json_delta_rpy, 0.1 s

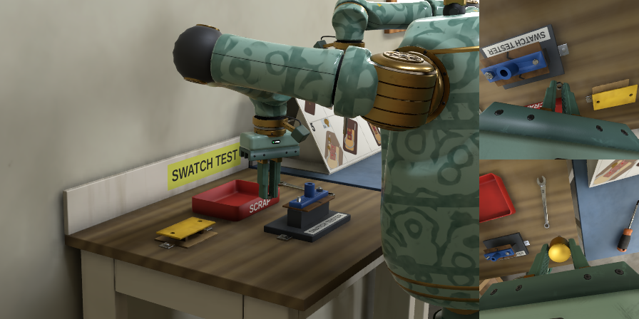R 406 -287 1061, 1 1 -100, 0 -100 -1, 37. L 406 43 941, 0 0 -100, 48 88 0, 12. Base. Camera -387 1345 1387, 54 -81 -24, -83 -56 1

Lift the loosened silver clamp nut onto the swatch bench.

{"right": {"grip": 0.29}, "left": {"position": {"x": 8.3, "y": 3.4, "z": -11.1}, "rotation": {"roll": -0.2, "pitch": -0.2, "yaw": -11.5}, "grip": 0.00}}
